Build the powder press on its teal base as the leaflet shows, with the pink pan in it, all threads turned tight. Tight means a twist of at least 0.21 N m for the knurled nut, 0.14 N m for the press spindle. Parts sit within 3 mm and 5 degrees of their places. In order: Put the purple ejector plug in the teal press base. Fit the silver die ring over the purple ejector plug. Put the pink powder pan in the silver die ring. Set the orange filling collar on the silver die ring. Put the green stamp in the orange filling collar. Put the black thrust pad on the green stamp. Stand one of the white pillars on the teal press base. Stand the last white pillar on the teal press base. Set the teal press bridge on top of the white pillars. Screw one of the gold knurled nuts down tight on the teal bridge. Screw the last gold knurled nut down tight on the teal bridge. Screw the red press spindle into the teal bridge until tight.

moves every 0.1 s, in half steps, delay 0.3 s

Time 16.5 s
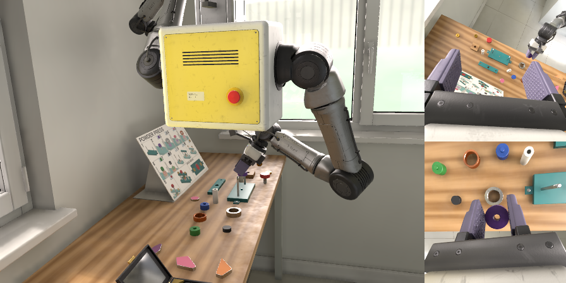C514 R517614586442581511520501598035e598603525 L464503653582557502502500400094e476438600

R505530610500522498500
R503554599502522500500
R504572585502520500500
R505594565502516499500
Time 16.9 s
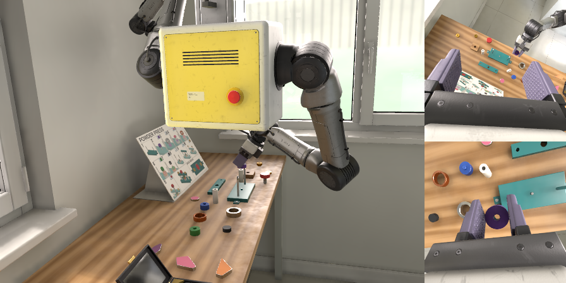C514 R518616610444581519533501594035e592601539 L464503653582557502502500400094e476438600

R504602544500512498500
R503594521
R503572507
R500542498502502500500
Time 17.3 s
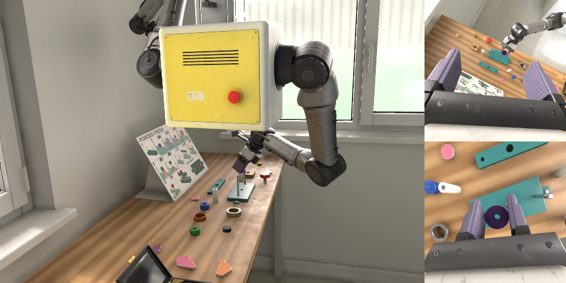C514 R519629628447581527546501589035e585601546 L464503653582557502502500400094e476438600

hold
hold
R502500500
hold
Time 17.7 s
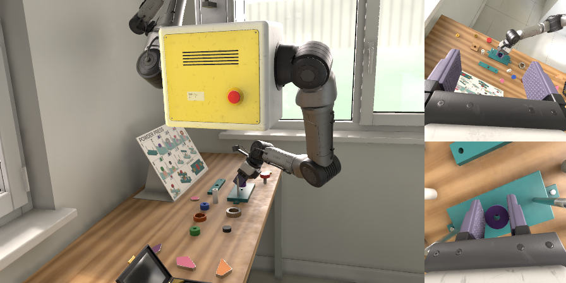C514 R520644631448581528548500587035e581602546 L464503653582557502502500400094e476438600

hold
R500502500
R498506500
R498510500e490504498
R498512500500500498500
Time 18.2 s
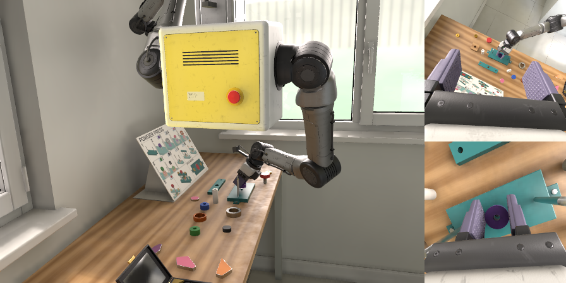C514 R520644631448581529549500587035e581602546 L464503653582557502502500400094e476438600

R500512500
R500512500
R500512500
hold
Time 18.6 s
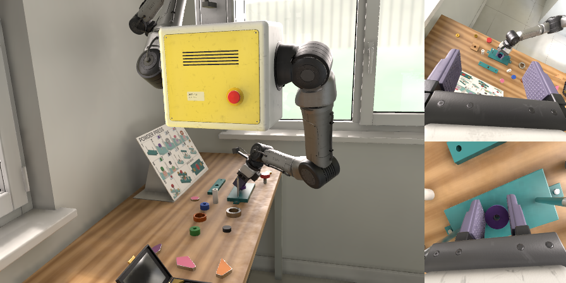C514 R519646631449581529549500587035e580602545 L464503653582557502502500400094e476438600

hold
R500502500500500500511
hold
hold
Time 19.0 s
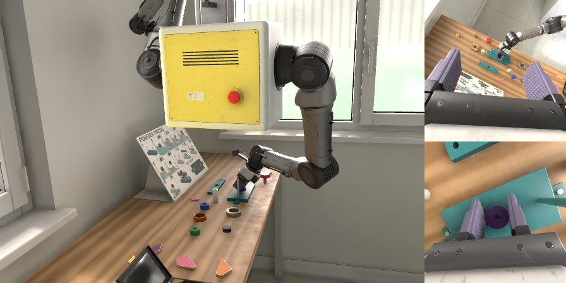C514 R519648631449581529549500587035e579602545 L464503653582557502502500400094e476438600

R500500500
R500496500
R500472500
R500442498500498500504
R498412491500496500500
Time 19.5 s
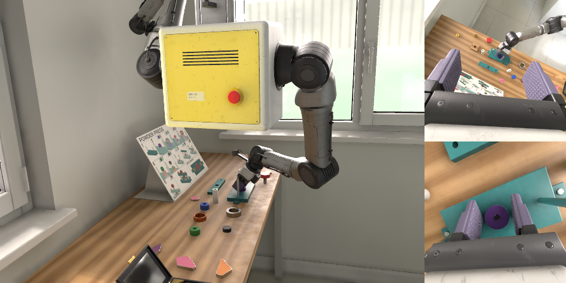C514 R519648631449581529549500587046e579602545 L464503653582557502502500400094e476438600

R496398483500494502505
R492398463500490502500e521496497
R488406446500488502505e519502488
R483426424500488502500e517506473
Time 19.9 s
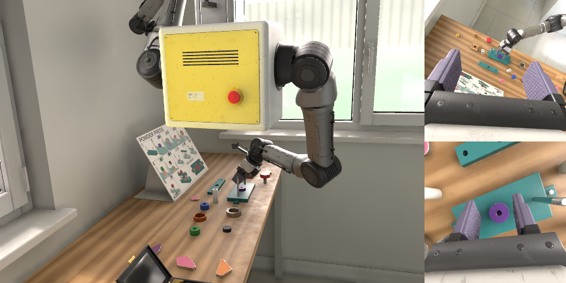C514 R519638630449581528548500588050e582602546 L464503653582557502502500400094e476438600

R481446407500488502505e518510459
R478470394500488502500e515514446
R475490389500488502505e513518435
R475514389500488502500e511518429
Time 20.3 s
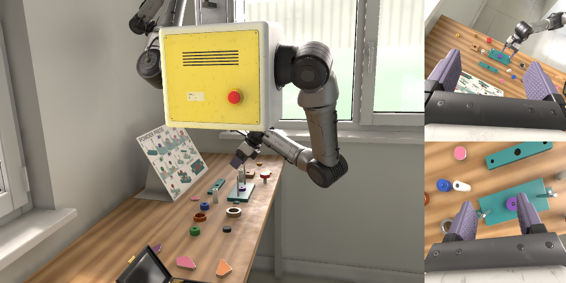C514 R517619620446580525541500591060e587602543 L464503653582557502502500400094e476438600

R478534394500488502505
R482558409500488502500
R485576426500490502503
R488594448500490500500
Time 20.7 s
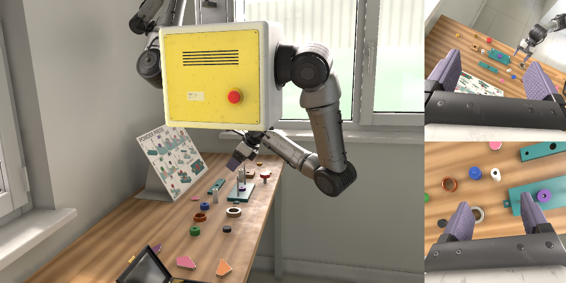C514 R512615598443580520534500594070e589605531 L464503653582557502502500400094e476438600

R492602463500492500500
R496588481
R500568492500498502500
R500538498
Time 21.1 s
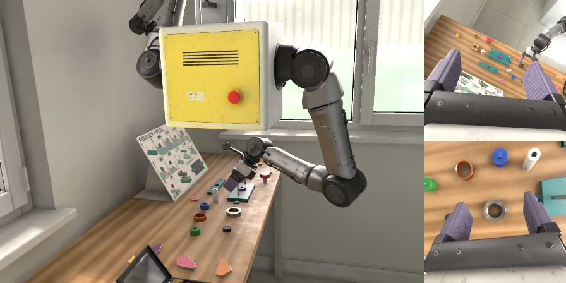C514 R509630582441579516527500596078e592606517 L464503653582557502502500400094e476438600

hold
hold
hold
R498514501500500498492
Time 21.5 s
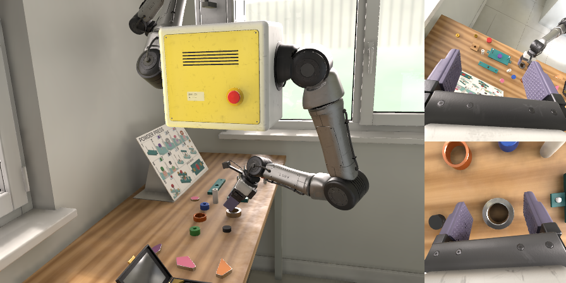C514 R508645580440579515524501597078e592607513 L464503653582557502502500400094e476438600

R498528500500500498490
R498534500
R500530500
R500520500
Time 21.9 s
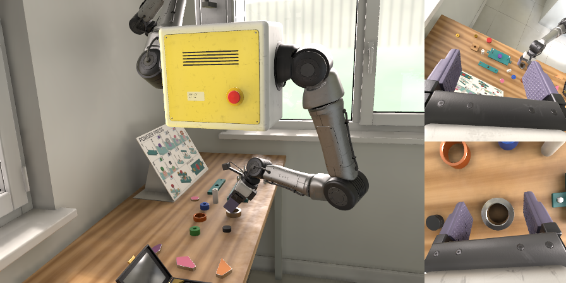C514 R508647580441579515524500597078e591607513 L464503653582557502502500400094e476438600

R500508500
hold
R502500500500500500480
hold
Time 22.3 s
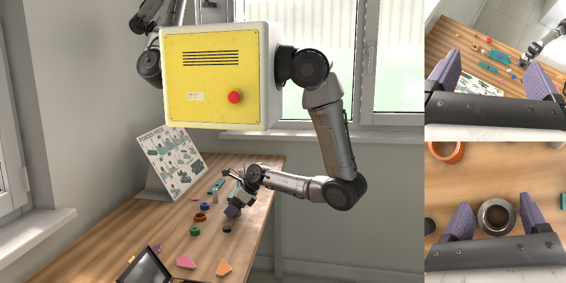C514 R508652580441579515524500597068e590607513 L464503653582557502502500400094e476438600

R500500500
hold
hold
R500500500500500500492
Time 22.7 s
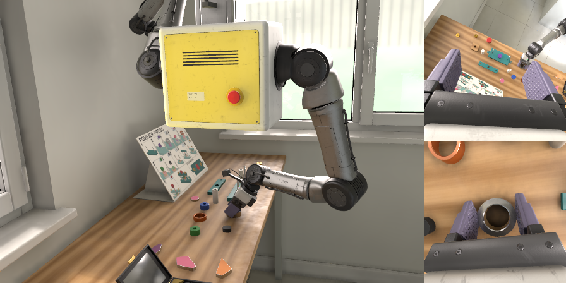C514 R508652580441579515524500597055e590607513 L464503653582557502502500400094e476438600

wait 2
R500466500
R500432502
R502402511502504500500e503498507
R504392519500506500500e499500514
R507388532500510500500
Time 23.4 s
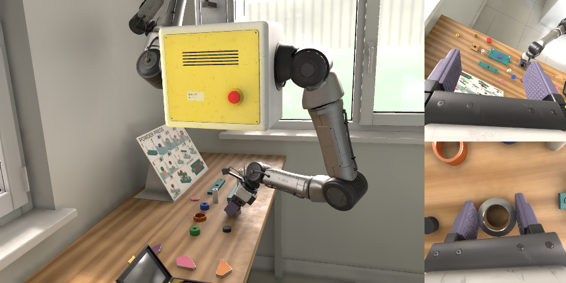C514 R508648580441579515524500597055e591607513 L464503653582557502502500400094e476438600

R511396550500510500500
R514412571500510500500
R516430588500510500500
R521454604500512500500
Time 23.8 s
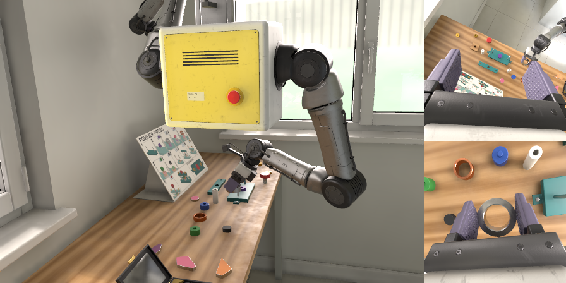C514 R509626584442579518530500596055e591607516 L464503653582557502502500400094e476438600

R525476611500512500500
R525500611502512500500e485484562
R524522608502512500500e482486551
R520552595502512500500
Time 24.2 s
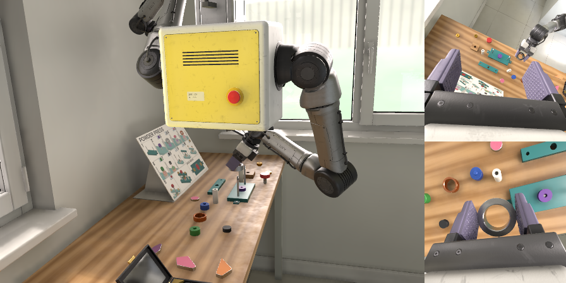C514 R513614603443579522537500593055e589604532 L464503653582557502502500400094e476438600

R518576580500512500500
R513596557500510500500
R508604535500508500500
R505594515
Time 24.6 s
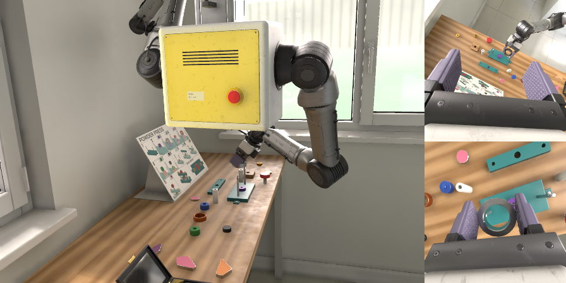C514 R518620624445579527544500590055e586601543 L464503653582557502502500400094e476438600

R503572505
R502542500502502499500
hold
R500502498500500500500
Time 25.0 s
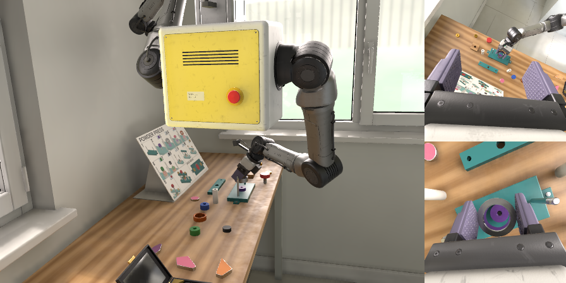C514 R519639631446579529548501588055e582602545 L464503653582557502502500400094e476438600

R500498500
hold
hold
R500502500
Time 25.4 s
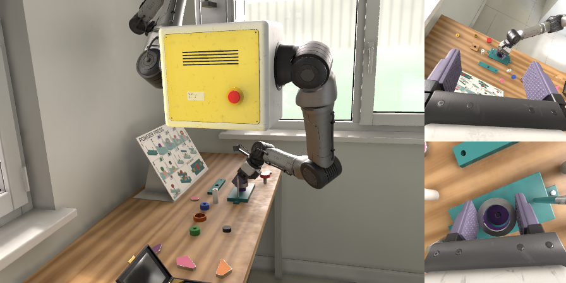C514 R519643631446579530549500587055e581602544 L464503653582557502502500400094e476438600

R500506500
R500510500
R500512500
R500512500e491506496
R500512498e491506496
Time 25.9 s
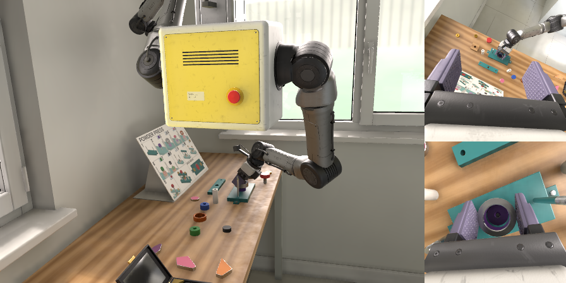C514 R519643631446579530548500587055e581602545 L464503653582557502502500400094e476438600

R499510498
R500510500
R500510500
hold
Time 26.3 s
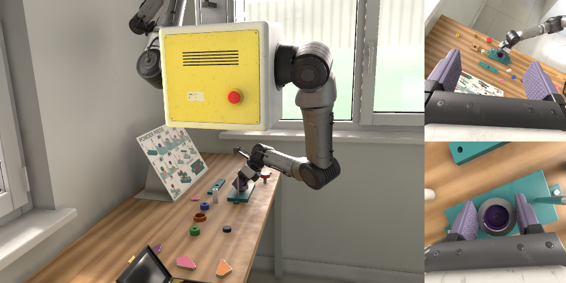C514 R519646631446579530548500587055e580603544 L464503653582557502502500400094e476438600

R500500500
hold
hold
R500500500500500500511
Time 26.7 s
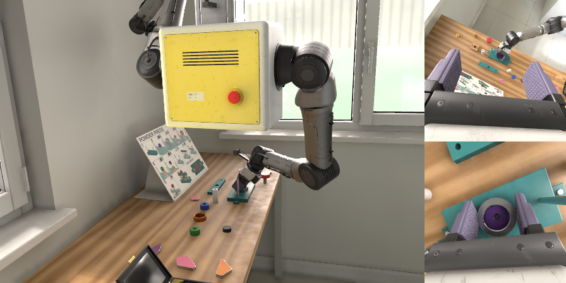C514 R519648631446579530548500587055e580603544 L464503653582557502502500400094e476438600

hold
hold
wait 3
R500486500
R500458500
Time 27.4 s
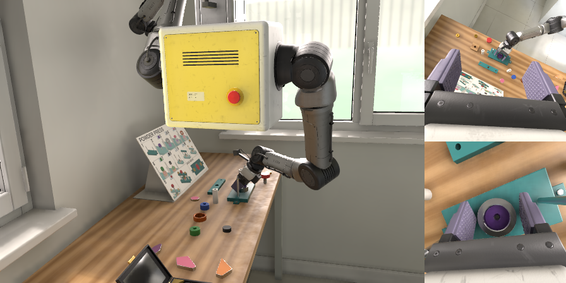C514 R519648631446579530548500587066e580603544 L464503653582557502502500400094e476438600

R494430499500496500500
R482412496501488502500
R463422491501482502497
R438452485501478502500
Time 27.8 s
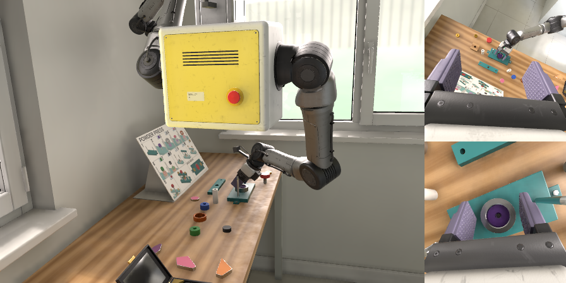C514 R519642631446579530548500588066e581603544 L464503653582557502502500400094e476438600

R413480477501476504500
R396494471501474504500e444500518
R390498470501472504500e436498520
R388500469501472504497e433496521
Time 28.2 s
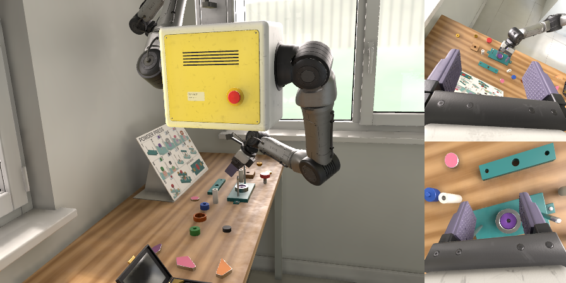C514 R510629629442578523537500593066e581601548 L464503653582557502502500400094e476438600

R392500472501472504496e435492524
R400504472501474504500
R415520476499476504500
R441552482499478504500
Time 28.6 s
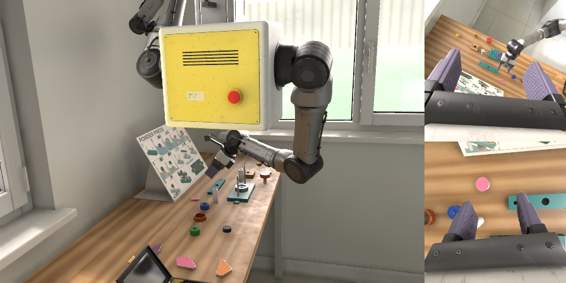C514 R487629623436576512518500598059e569600552 L464503653582557502502500400094e476438600

R463572489500484502500e474488516
R485570494500492502500e492488517
R496550499e501490515
R502526500
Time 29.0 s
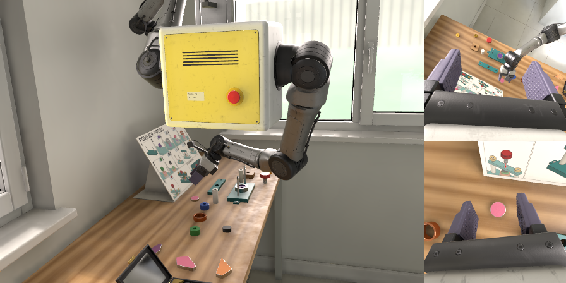C514 R471636618433574500501500600059e557598557 L464503653582557502502500400094e476438600

hold
hold
hold
R500512498500500500491
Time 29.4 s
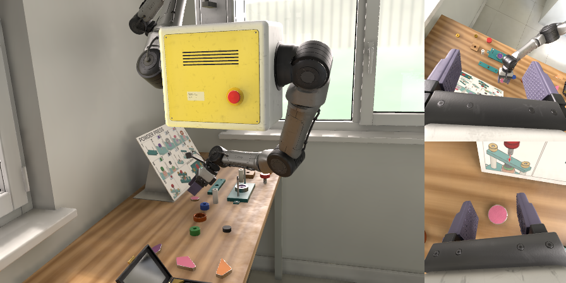C514 R470645618432574499499500600059e556596559 L464503653582557502502500400094e476438600

R499526498500500500489e497498503
R497534495e496496507
R500530500e498494510
R502520500
hold
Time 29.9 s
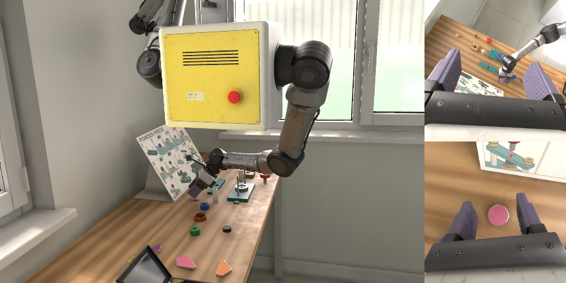C514 R470648617432574499499500600059e556596559 L464503653582557502502500400094e476438600

hold
R500500500500500498479
hold
hold
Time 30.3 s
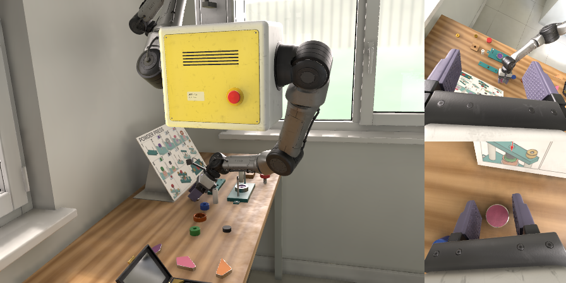C514 R470651617432573499499500600048e555595560 L464503653582557502502500400094e476438600

hold
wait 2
R506474501500500502504
R518448504500502502500
R546430513500510500500
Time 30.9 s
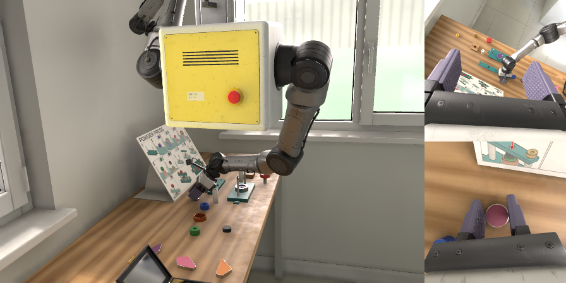C514 R470652617433574499499500600034e555595561 L464503653582557502502500400094e476438600

R572430519500518500500
R591432526500526500500
R598438528500530500500
R600446528500532500500
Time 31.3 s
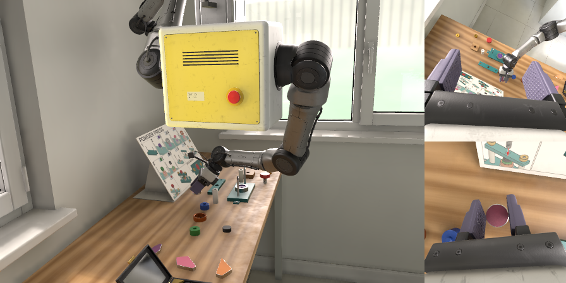C514 R474643619432574501502500600034e562596561 L464503653582557502502500400094e476438600

R604456529500532500500e571502470
R606476529500532500500
R604498529500530502500
R589534525500528502500
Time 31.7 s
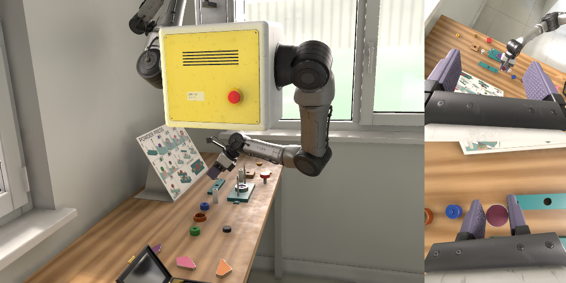C514 R494630624434574515522500598034e580596557 L464503653582557502502500400094e476438600

R567562520500524500500
R537574511500516500500
R515562506
R506536501
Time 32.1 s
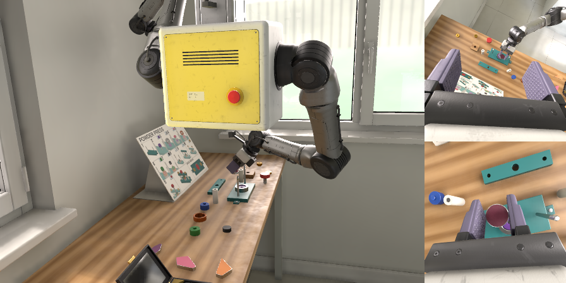C514 R515629629438573528542500591034e591597550 L464503653582557502502500400094e476438600

R502514500
hold
hold
hold
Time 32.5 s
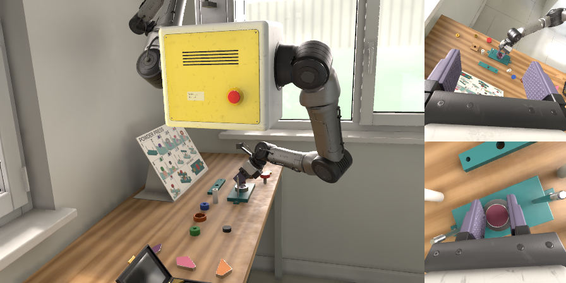C514 R520641631440573533548500588034e591598547 L464503653582557502502500400094e476438600

hold
R500500500
R500504500
R500508500
R498512500
R498512500
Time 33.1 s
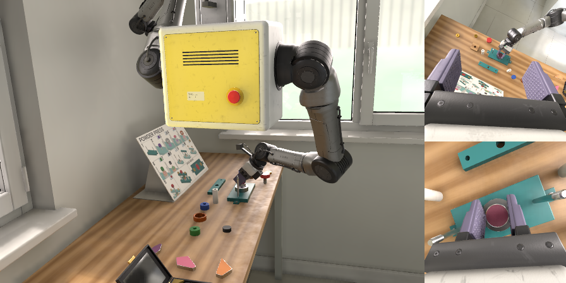C514 R520641631440573533548500588034e591598547 L464503653582557502502500400094e476438600

R500508500500500498500
hold
hold
R500500500500500500511
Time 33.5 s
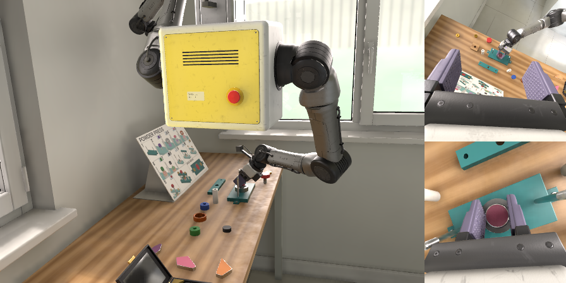C514 R520644631440573533548500588034e590599547 L464503653582557502502500400094e476438600

hold
hold
hold
hold
hold
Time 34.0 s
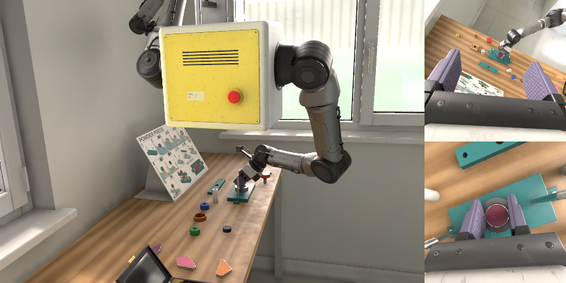C514 R520644631441574533548500588037e590599547 L464503653582557502502500400094e476438600

R500498500
R499478498
R497448495500500500503
R491422487500494500500
R482412473500488500506
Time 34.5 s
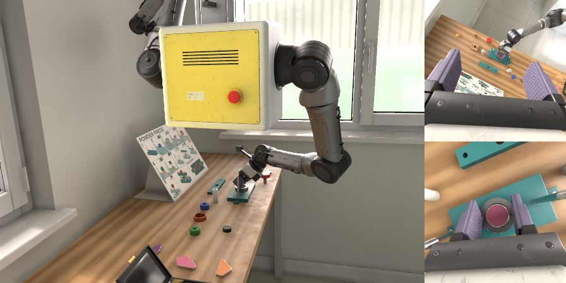C514 R520643631441574533548500588045e590599547 L464503653582557502502500400094e476438600

R466420453500484498500
R452436435499482498504
R441462420499480498500
R436480413498480500503e482518479
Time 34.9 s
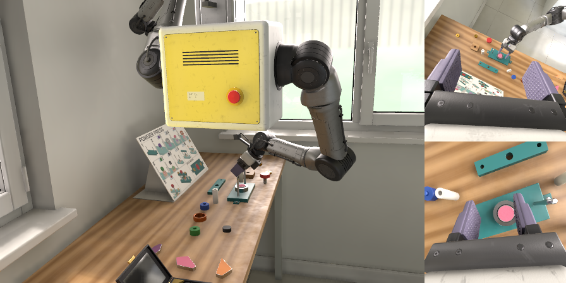C514 R517628627439574530544499590051e594597548 L464503653582557502502500400094e476438600

R435494410498480500500
R435498410499480498503
R435500412500480498500
R435502410500480498503
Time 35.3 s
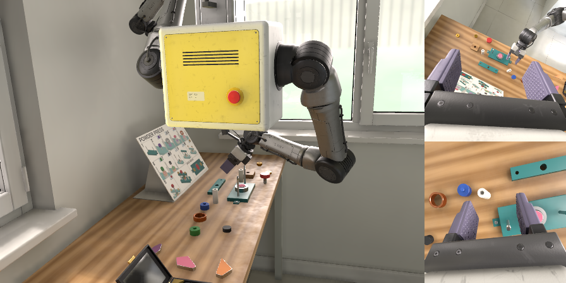C514 R505620610437575521531500595058e593598546 L464503653582557502502500400094e476438600

R435508410499480498500
R436514413499480498504
R441532418498480500500
R448552426498482500500
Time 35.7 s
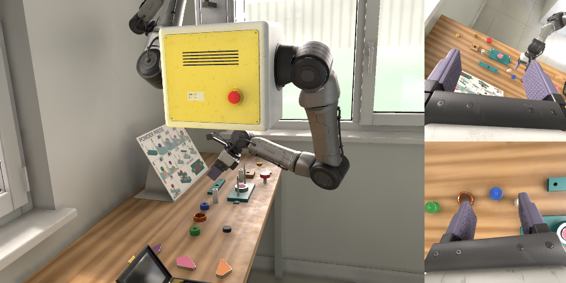C514 R491621592436576512517499598064e588602542 L464503653582557502502500400094e476438600

R460574443500484498500
R472588461500486498500
R487584478
R495566488500496500500
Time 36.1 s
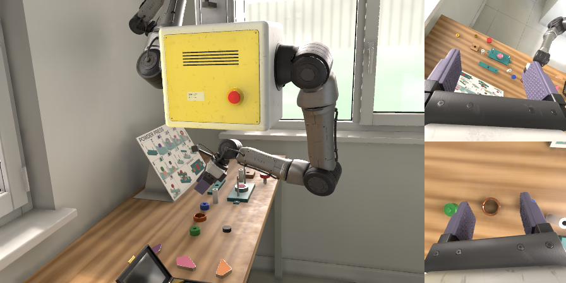C514 R479629576436577503504500600068e581605537 L464503653582557502502500400094e476438600

R497538497
R500514500
hold
hold
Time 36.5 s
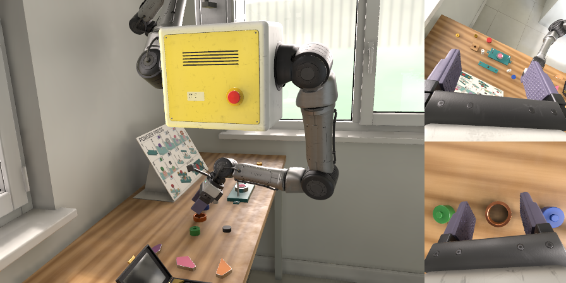C514 R477644572437577499499500600068e578607534 L464503653582557502502500400094e476438600

R500514500498500500494
R500528500498500500492
R500534498
R500530498
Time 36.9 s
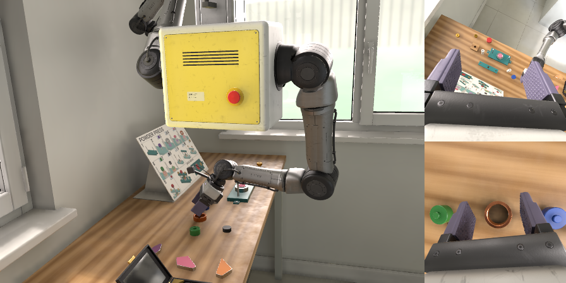C514 R477645572436577499499500600068e578607534 L464503653582557502502500400094e476438600

R500518500
hold
hold
R500500500500500500479
